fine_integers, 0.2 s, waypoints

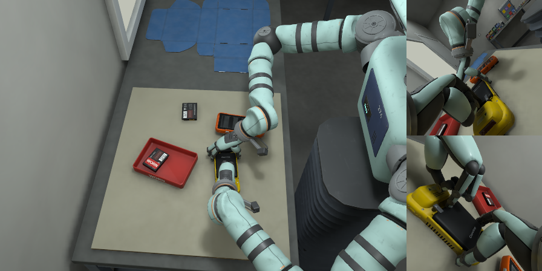R 466 -7 23, 0 -1 -100, 100 9 0, 68, tips 12 0 105, 17 80 106, 3 80 105. L 459 71 47, 4 -39 -92, -7 92 -39, 0, tips 18 -37 67, 14 -40 105, 5 -37 63. Base. Camera 465 593 981, 7 -58 -81, -100 -7 -3
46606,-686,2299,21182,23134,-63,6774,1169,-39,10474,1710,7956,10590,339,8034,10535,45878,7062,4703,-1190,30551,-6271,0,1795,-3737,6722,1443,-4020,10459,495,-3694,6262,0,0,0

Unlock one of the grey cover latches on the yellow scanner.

46598,-717,2257,21161,23130,-58,5333,1322,3763,9987,1662,5333,10491,366,6606,10449,44304,6747,4687,-1362,30591,-6250,0,1844,-3741,6780,1422,-3994,10448,531,-3675,6268,-18,7,0
